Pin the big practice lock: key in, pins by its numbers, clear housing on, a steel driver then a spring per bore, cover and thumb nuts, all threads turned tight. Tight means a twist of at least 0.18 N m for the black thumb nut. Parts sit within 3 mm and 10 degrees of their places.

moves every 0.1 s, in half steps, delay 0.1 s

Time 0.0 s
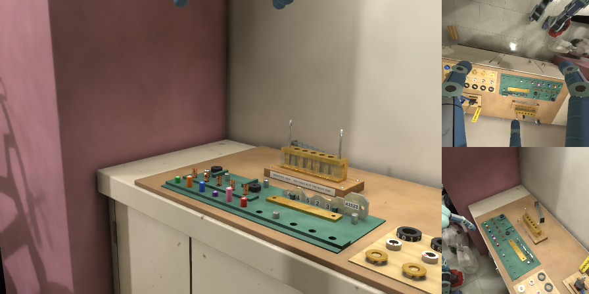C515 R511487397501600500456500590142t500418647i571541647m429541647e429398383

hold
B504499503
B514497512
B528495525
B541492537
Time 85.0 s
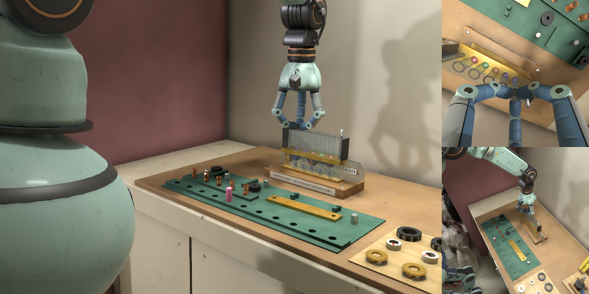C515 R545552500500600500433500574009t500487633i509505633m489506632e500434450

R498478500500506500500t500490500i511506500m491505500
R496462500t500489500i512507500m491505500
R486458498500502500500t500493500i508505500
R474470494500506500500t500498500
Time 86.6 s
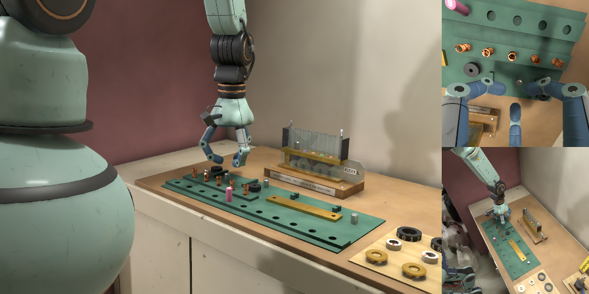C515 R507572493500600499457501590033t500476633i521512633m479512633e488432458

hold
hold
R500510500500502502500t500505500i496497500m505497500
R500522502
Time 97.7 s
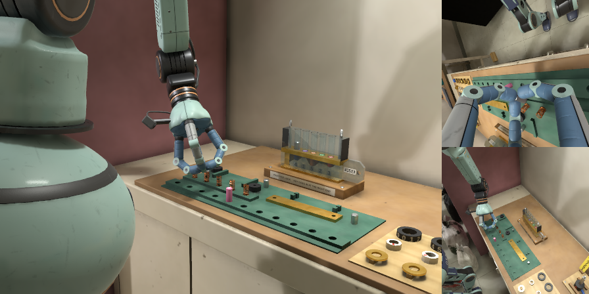C515 R493566466533574442504560580006t500494631i511506632m488506632e471439471

R496500482468448491500
R498500488468448491500
R500500498470448490500
R500502506472446490500
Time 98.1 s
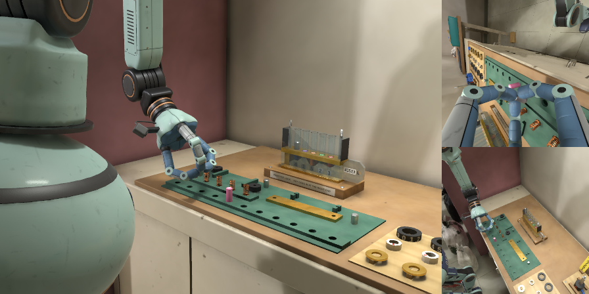C515 R494566463557560443483576563006t500494631i511506632m488506632e463444476

R496502514474446488500
R494502522474446488500
R492504530476446488500
R487504536478446486500
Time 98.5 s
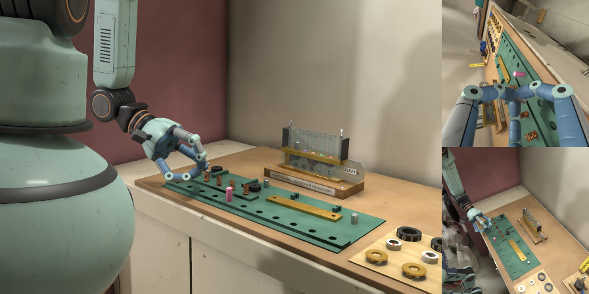C515 R493566468584542465469589534006t500494631i511506632m488506632e450454481

R479504542480444486500
R471506548482444486500
R463508549484444486500
R457510549486444486500
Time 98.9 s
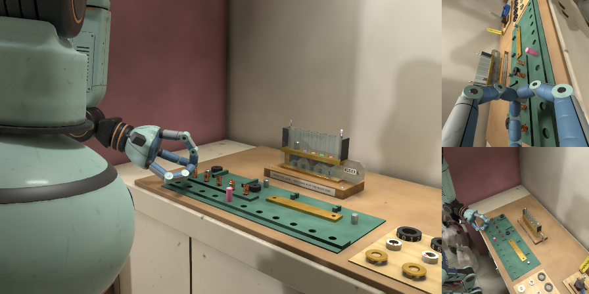C515 R487567479596529498471595509006t500494631i511506632m488506632e437463484

R453514547488448486500
R455518541490456488500i494500497
R472514526496474494500
hold
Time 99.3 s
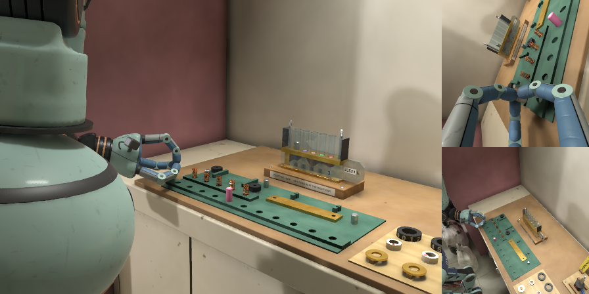C515 R479569488594522524479598494006t500494631i511506632m488506632e429469484

R500500500500498500500i495499497
hold
R500502498
R502510498
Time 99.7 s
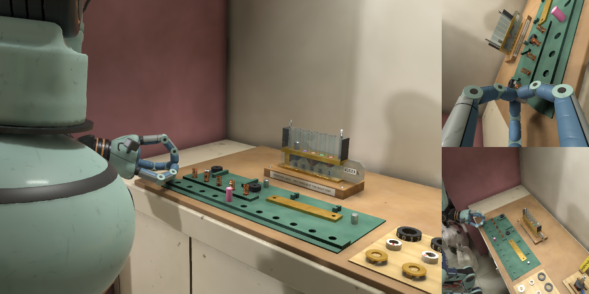C515 R479570488594522526479598494006t500494631i511506632m488506632e428471484

R502518498500500502500
R500520498
R500518500
R500514500
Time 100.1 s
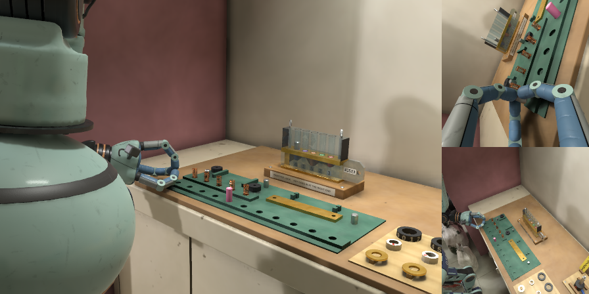C515 R479574488594523526478597494006t500494631i511506632m488506632e428474484

R500508500
hold
hold
Ri496499498m504499497
Rt500501500i499500499m502500499
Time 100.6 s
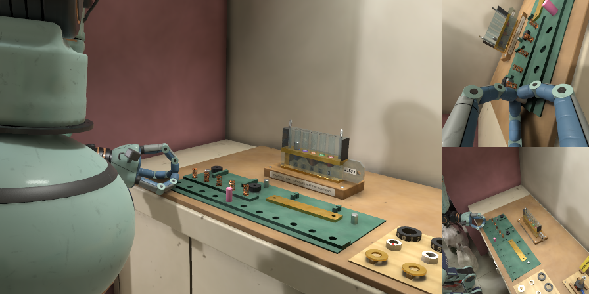C515 R479575488594523526478597494006t500494631i511506632m488506632e428475484

Rt500499500i501501500m499501500
Rt500496500i503502500m497502500
Rt500494500i504503500m496503500
Rt500490501i506504500m494504500
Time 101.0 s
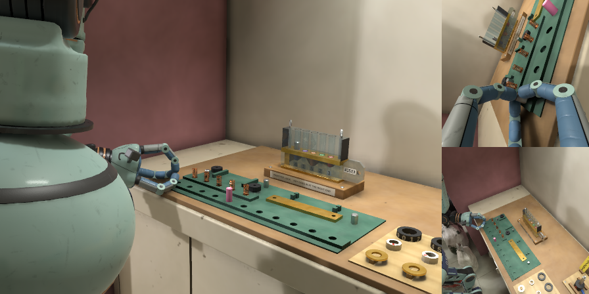C515 R479575488594523526478597494010t500491631i513507632m486507632e428475484

Ri505504501m494505501
Ri504503501m495505501
Ri503503501
Rt500499500i503503501m498504500
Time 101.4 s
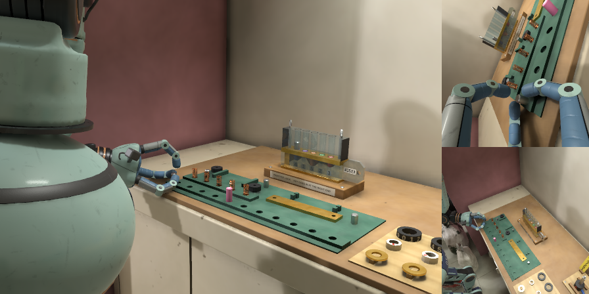C515 R479574488594523526478597494024t500483632i518510632m481510633e428475484

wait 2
Ri502503502
Rt500494501i508506502m494506501
R492498498i509507502
R484494496t500495500i509507501m494506500
R478488494i506506501
